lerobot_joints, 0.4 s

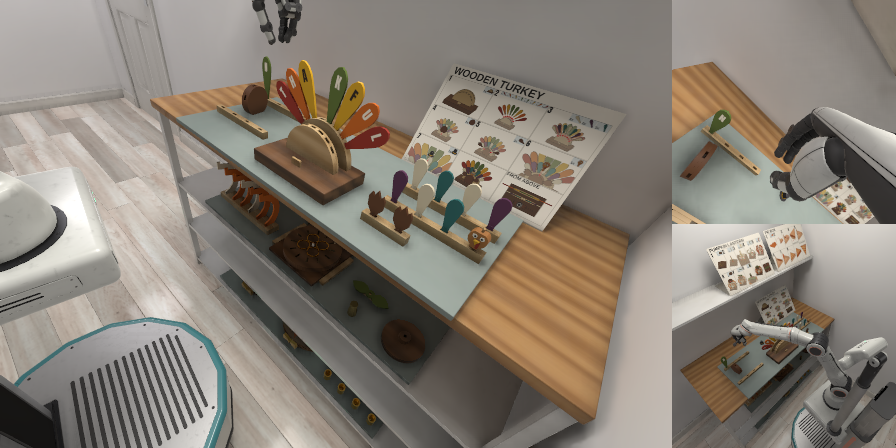R joints -30 25 73 -42 57 12, 725 301 1127, 7 -18 -98, 98 19 3, 24, tips 22 44 177, 33 89 178, 9 89 178, -14 57 94, -31 56 85. Torso joints 514. Base. Camera 219 -557 1297, 54 54 -65, 77 -62 12
{"j1.pos": -29.9, "j2.pos": 25.4, "j3.pos": 73.2, "j4.pos": -42.4, "j5.pos": 57.4, "j6.pos": 12.4, "grip.pos": 18, "thumb_x.pos": 21.6, "thumb_y.pos": 43.6, "thumb_z.pos": 177.0, "index_x.pos": 33.0, "index_y.pos": 88.5, "index_z.pos": 177.8, "middle_x.pos": 8.9, "middle_y.pos": 89.2, "middle_z.pos": 178.1, "ring_x.pos": -14.0, "ring_y.pos": 57.2, "ring_z.pos": 94.0, "little_x.pos": -30.6, "little_y.pos": 55.7, "little_z.pos": 85.0, "t1.pos": 514.0, "forward.pos": 0.0, "left.pos": 0.0, "turn_left.pos": 0.0}

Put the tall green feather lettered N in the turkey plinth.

{"j1.pos": -33.4, "j2.pos": 36.6, "j3.pos": 58.4, "j4.pos": -39.0, "j5.pos": 59.0, "j6.pos": 14.5, "grip.pos": 18, "thumb_x.pos": 21.6, "thumb_y.pos": 43.5, "thumb_z.pos": 177.0, "index_x.pos": 33.3, "index_y.pos": 88.5, "index_z.pos": 177.8, "middle_x.pos": 8.1, "middle_y.pos": 89.1, "middle_z.pos": 178.0, "ring_x.pos": -14.1, "ring_y.pos": 57.3, "ring_z.pos": 94.2, "little_x.pos": -30.4, "little_y.pos": 55.7, "little_z.pos": 85.0, "t1.pos": 514.0, "forward.pos": 0.0, "left.pos": 0.0, "turn_left.pos": 0.0}
